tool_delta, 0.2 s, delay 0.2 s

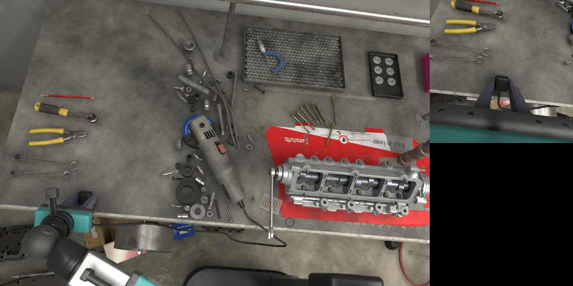R -276 1008 190, 5 86 52, 100 0 -9, 35. Camera 1941, 9 93 35, 100 -10 0

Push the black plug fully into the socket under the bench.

R501497472500506500490
